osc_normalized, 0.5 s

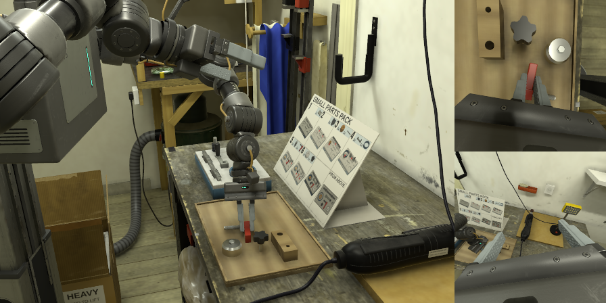R 515 -237 534, 82 37 -43, 53 -78 34, 110. L 508 54 40, 4 -40 -92, -100 -9 0, 15. Camera 549 -1079 722, -7 92 -38, 100 6 -4

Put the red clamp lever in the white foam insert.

[0.000, 0.000, 0.000, 0.000, 0.000, 0.000, -1.00, -0.008, 0.062, 0.284, 0.034, -0.043, 0.090, 1.00]
